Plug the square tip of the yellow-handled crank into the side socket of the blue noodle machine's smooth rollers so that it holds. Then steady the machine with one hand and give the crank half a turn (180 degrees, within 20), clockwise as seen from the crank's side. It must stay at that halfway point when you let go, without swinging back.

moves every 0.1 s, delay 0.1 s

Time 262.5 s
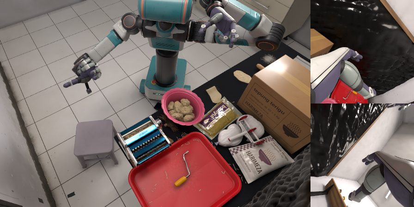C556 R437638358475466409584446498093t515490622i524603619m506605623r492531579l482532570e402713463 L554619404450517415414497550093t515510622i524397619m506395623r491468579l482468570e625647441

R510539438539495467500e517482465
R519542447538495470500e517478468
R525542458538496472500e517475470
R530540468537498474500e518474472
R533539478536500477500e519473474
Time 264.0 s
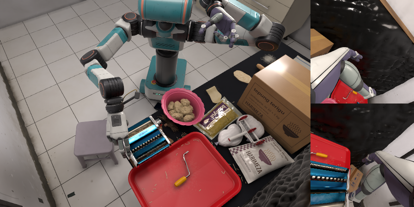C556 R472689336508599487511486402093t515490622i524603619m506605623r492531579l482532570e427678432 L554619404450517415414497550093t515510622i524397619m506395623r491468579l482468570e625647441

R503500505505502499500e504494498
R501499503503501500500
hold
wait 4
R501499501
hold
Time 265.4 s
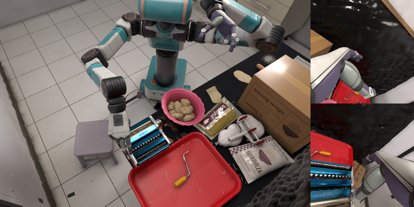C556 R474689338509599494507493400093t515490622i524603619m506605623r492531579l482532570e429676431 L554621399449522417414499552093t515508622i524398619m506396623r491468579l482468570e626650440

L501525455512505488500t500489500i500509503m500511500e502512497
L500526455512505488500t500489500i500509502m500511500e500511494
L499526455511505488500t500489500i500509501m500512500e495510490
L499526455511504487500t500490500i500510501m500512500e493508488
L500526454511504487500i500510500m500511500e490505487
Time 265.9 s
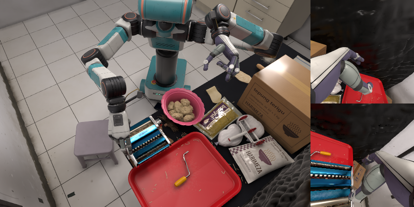C556 R474689338509599494507493401093t515490622i524603619m506605623r492531579l482532570e429676431 L554637375451551430420504560066t515493622i524412623m506413623r491468579l482468570e626656437

L499525454512504488500t500494500i500510500m500505500e486502485
L499526454512504488500t500495500i500502500m501504500e484501484
L498527453511505488500t500495500i500502500e481501482
L499525454511505488500t500501500i500504500m500503500e476500480
L498526454511504487500t501486496i499513498m499511497r500501496l501500498e473498480
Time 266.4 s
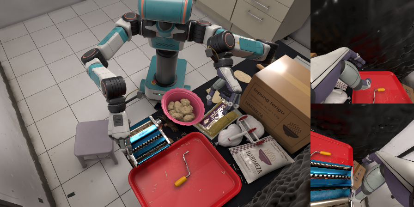C556 R474689338509599494507493401093t515490622i524603619m506605623r492531579l482532570e429675431 L554653349461576449427508568045t515483622i524422623m507423623r491468579l482468570e618658428

L497528455511504488500t500502500i500501500m500501500r500500499l501500500
L495529458511504488500t499500500m500498500
L489535465510504488500r500500501
L482540476509504490500i500498500
L477543487508503491500
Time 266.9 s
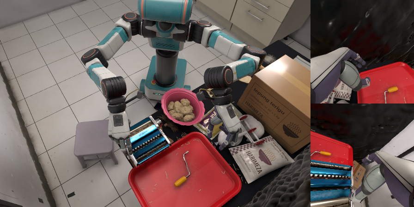C556 R474689338509599494507493400093t515490622i524603619m506605623r492531579l482532570e429675431 L553671326477593471435508576041t515481622i524425623m506425623r491468578l482468570e600658416

R500499500 L475545493507503492500e475510488
R500500500 L474546496506503493500e476511489
R501499500 L475545497506502493500e473514489
L474545497506502493500e469515489
L474544497506503493500e469516491
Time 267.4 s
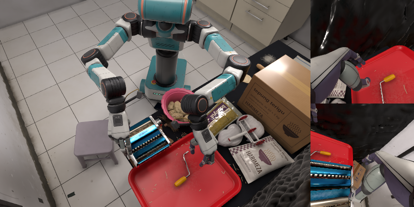C556 R474689338509599494507493401093t515490622i524603619m506605623r492531579l482532570e429675431 L538699322492599487441505581042t515481622i524425623m506424623r491469579l482468570e582667408

L479536498505502494500e472513493
R499499501 L485524499504501496500
L492510500
L498504500
hold
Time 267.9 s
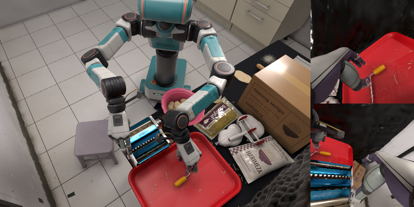C556 R473689338509599494507493401093t515490622i524603619m506605623r492531579l482532570e429676431 L530713321499600495444504582042t515481622i524425623m506424623r491469579l482468570e572671406

hold
R501499500
hold
L500498501
R500499501 L500497501
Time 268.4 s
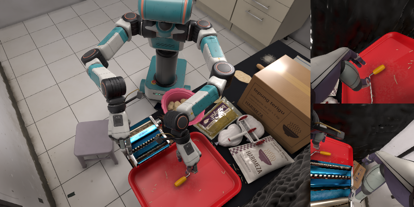C556 R474689338509599494507493400093t515490622i524603619m506605623r492531579l482532570e429676431 L530714321499600495444504582042t515481622i524425623m506424623r491469579l482468570e573672406

hold
hold
hold
L500510495500500501500t500497500i500503500m500503500
L499521489499500502500t501492499i500504500r500500498
L499532485498500503500t500498500i500501500m500501500r500500499
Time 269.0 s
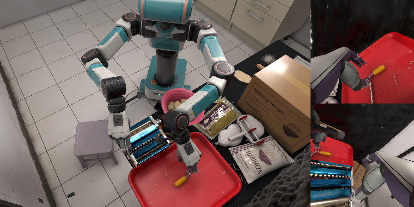C556 R474689338509599494507493401093t515490622i524603619m506605623r492531579l482532570e429676431 L530717319498600495443503582039t515480622i524426623m506426623r491469579l482468570e571674406

L499537483497500503500t500497500i500502500m500501500
L499535486498500503500t500502500i500499500
L500528491t500501500i500501500
L500521496499500501500i500499500
L500516499
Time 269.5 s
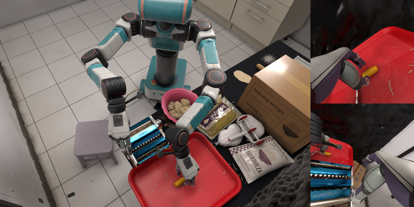C556 R474689338509599494507493401093t515490622i524603619m506605623r492531579l482532570e429676431 L530735312494600492443503582035t515477622i524427623m506427623r491468578l482468570e566684405

L501511500
L500506500
L500503501i500501500
hold
hold
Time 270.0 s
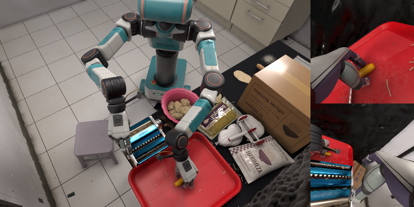C556 R473689338509599494507493400093t515490622i524603619m506605623r492531579l482532570e429676431 L530739312493599492443503582035t515477622i524427623m506427623r491468578l482468570e566686405

R500499501 L500499500
L500499500
R500499500 Le500496500
R499499501 L499499500
R499499501
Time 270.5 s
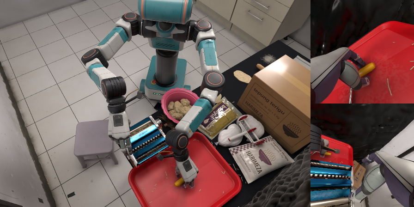C556 R474689338509599494507493400093t515490622i524603619m506605623r492531579l482532570e429676431 L530739312493599492443503582035t515477622i524428623m506427623r491468578l482468570e566686406

hold
L500500500
R502499500 L501500501t500498500i500504500m500503500
L501500501t500496500i500505500m500504500
Li500505500m500504500
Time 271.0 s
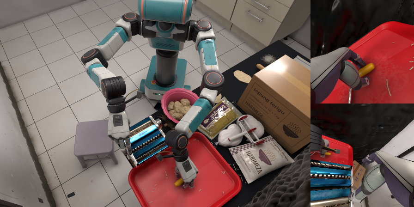C556 R473689338509599494507493400093t515490622i524603619m506605623r492531579l482532570e429676431 L530740312493599492443503582034t515477621i524428623m506428623r491468578l482468570e566685405

R499499501 Lt500496500i500506500m500504500
Li500505500m500504501
Lt500496500i500506499m500504500
L500501500i500506499m500505500
Lt500496501i500502500m500506500
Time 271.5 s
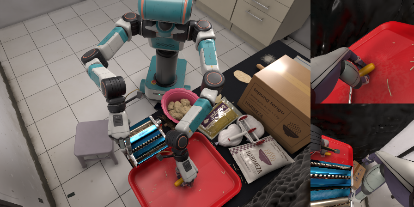C556 R473689338509599494507493401093t515490622i524603619m506605623r492531579l482532570e429676431 L530739312493599492443503582023t515473622i524437623m506434623r491468578l482468570e566685405

Lt500501500i500499500
Lm500505500
Lt500496499i499503499m500502499
Lt501488497i499506499m500504498r500501497l501500499
Lt501483495i499508498m500507496r500501496l501501496
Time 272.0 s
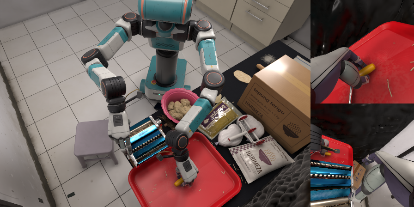C556 R473689338509599494507493401093t515490622i524603619m506605623r492531579l482532570e429676431 L530739312494599491443503582020t515472622i524438623m506438623r491468578l482468570e566685405

Lt501484495i499508498m499508497l502501496
Lr500501496l502501496
Lr500501496l502500496
Lt502485495r500501496l501501496
Lr500501496l501501496
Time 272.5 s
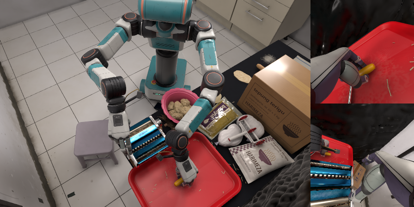C556 R473689338509599494507493401093t515490622i524603619m506605623r492531579l482532570e429676431 L530739312493599492443503582017t514471622i524439623m506439623r491470573l484469563e566685405

Lm500507497r500501496l500500497
L499502501
Li498508498r500501496l500500498
L500502500
Lr500500496l500499498
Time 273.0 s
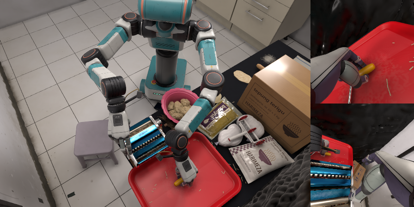C556 R473689338509599494507493400093t515490622i524603619m506605623r492531579l482532570e429676431 L530740312494599491443503582017t515471622i524438623m506439623r492471569l483470559e565685405

hold
Lr500500496
hold
hold
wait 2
L500493500500501500500
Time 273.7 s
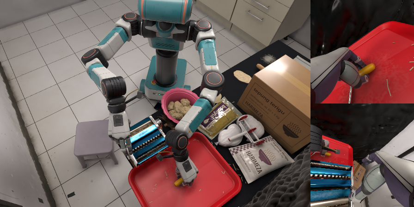C556 R474689338509599494508493401093t515490622i524603619m506605623r492531579l482532570e429676431 L530740312493599492443503582017t515471622i523439623m506439622r492472565l483469557e565686405

L500486501500504500500
L501481507499509500500
L504483513499514500500
L506489518500517500500
R500499500 L505495520500518500500
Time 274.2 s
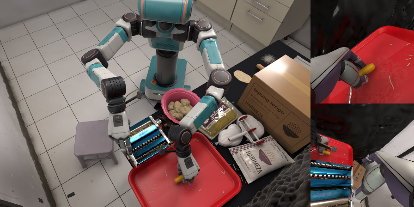C556 R474689338509599494508493401093t515490622i524603619m506605623r492531579l482532570e429676431 L531733316492599492457504590017t515471622i523439623m506439622r492472565l483469557e580682407

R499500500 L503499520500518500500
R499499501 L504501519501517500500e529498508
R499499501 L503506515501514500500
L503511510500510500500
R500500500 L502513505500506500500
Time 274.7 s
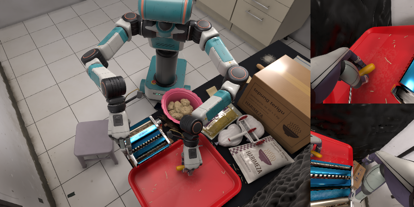C556 R474689338509599494507493401093t515490622i524603619m506605623r492531579l482532570e429676431 L533734325491599495485504599017t515471622i523439623m506439622r492472565l483469557e593683411

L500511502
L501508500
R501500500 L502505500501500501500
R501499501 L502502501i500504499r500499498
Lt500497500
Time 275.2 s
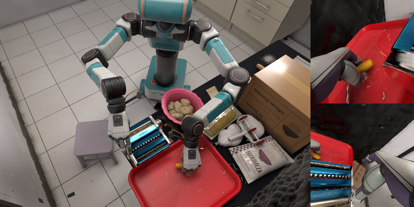C556 R473689338509599494507493400093t515490622i524603619m506605623r492531579l482532570e429676431 L533740326490599496490503599000t516459618i522445621m506445620r492472565l483469557e595686411

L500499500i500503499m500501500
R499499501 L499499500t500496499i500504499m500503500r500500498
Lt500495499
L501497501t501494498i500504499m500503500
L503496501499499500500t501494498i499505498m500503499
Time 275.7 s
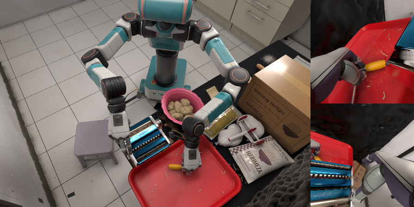C556 R473689338509599494507493401093t515490622i524603619m506605623r492531579l482532570e429676431 L533740326490599496490503599000t516457618i523446621m506448620r492471564l483469556e595686411

R500499500 L506495501499497500500t501493497i499506498m500504499
L508496502500496500500
L509497502500495500500
L509498502500495500500t501492497
L509499502500495500500m500503499
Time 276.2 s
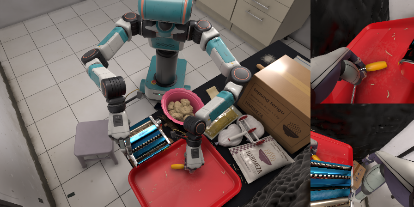C556 R473689338509599494507493400093t515490622i524603619m506605623r492531579l482532570e429676431 L537738327490599495485504599000t516457619i524447621m506450620r492471564l483469556e597685412

L510500502500495500500
L509500501500496500500t501492497
L506501501500497500500t501491497i498506498
L504501501
L503501501500499499500t500492498
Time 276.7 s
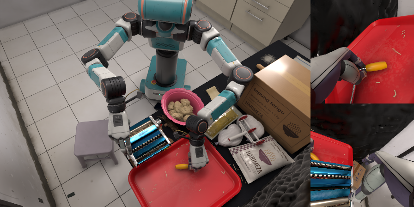C556 R473689338509599494507493400093t515490622i524603619m506605623r492531579l482532570e429676431 L541739327490599494476504597000t516456619i524446621m506450621r492471564l483469556e599685413

Lt501492497
Lm499504499
hold
hold
Rt500504500i500497501m500497500 Lt500496498i500503499m500502499r500500499
Rt500507500i500494502m500493500 Lt501500500i500499500m500499500r500500499l500500499
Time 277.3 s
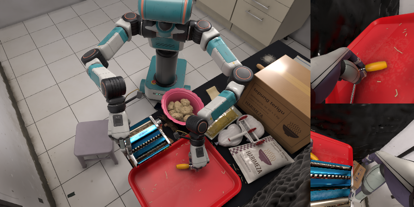C556 R473689338509599494507493400093t515490622i524603619m506605623r492531579l482532570e429676431 L542739327491599494476504597000t516456620i523447621m505450621r492471564l483469556e599686413

Rt500510500i500491503m500490500 Lt500501500r499500500l500500499
Rt500511500i500492502m500489500 Lm500498500r499500500l500500501
Rt500511500i500491502m500489500 Lt500501500i500499500r500500501l500500501
Rt500511500i500491501m500489500 Lt500501500m501498500r501500500
Rt500510500i500490501m500489500 Lt500505500i500495501m501494500r501500500
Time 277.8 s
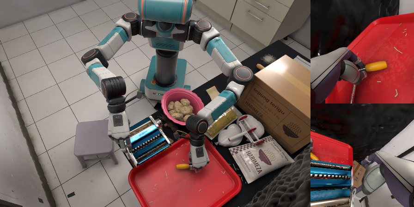C556 R473689338509599494507493400074t515503622i524593622m506592623r492531579l482532570e429676431 L542739327491599494476504597000t516458620i523445621m505448621r492471564l482469556e599686413

Rt500508500i500489500m501488500 Lt499512501i500491502m501489501r500500503l500500506
Rt500506500i500489500m501495500 Lt499515501i500488501m500486501r499499510l500500509
Rt500505500i500495500m500495500 Lt499516502i500487501m500484501l500499510
Rt500505500i500496500m500497500 Lt500510501i501491500l500499505
Rt500500499i499497500m500495499 Lm500494500r500499503l500499504
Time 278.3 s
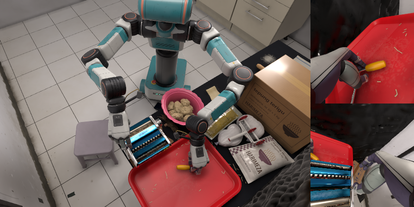C556 R473689338509599494507493400048t515515622i524577623m507579623r492531579l482532570e429676431 L542739327491599494476504597025t515472621i523433623m506433623r492471573l482469564e599686413

Rt501517496i499487499m500487497r500499496l500500498 Lr500499503
Rt500498500i500499500m500499500r500500499l500500501
Rt500499501 Ll500499502
Rt499494501 Lr500499501l500500503
Ri500503500
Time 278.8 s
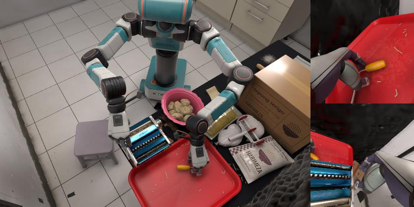C556 R473689338509599494507493400040t515519622i524574623m506574623r492531578l482532570e429676431 L542739327491599494476504597035t515477622i524428623m506427623r492469577l482468569e599686413

Rm500501500
hold
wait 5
L500494501e501494500
L500483501e501489500
L500469500e501486500
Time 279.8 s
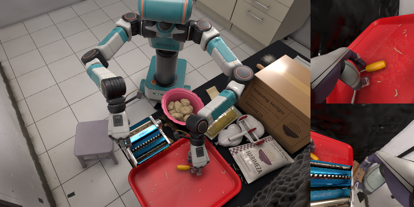C556 R473689338509599494507493400041t515519621i524576623m506575623r492531578l482532570e429676431 L542738328491599494476504597035t515477622i524428623m506427623r492468578l482468571e599685413

L501458500e501482500
L501452500e500479500
L500449500e497478499
L500449500e497479500
L501450501e496478500
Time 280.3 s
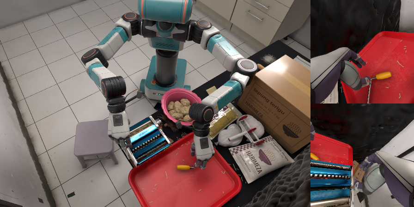C556 R473689338509599494507493401041t515519621i524576623m506575623r492531578l482532570e429676431 L542713327491599494476504597035t515477622i524428623m506427623r492468578l482468571e599674413

R506500500 L504450503499501500500
R515500498499501500500 L509450505496502499500
R528503495500502500500 L516454509494503497500
R539504493500503500500 L521458512492504496500
R545503493 L524459514490505496500e527488518
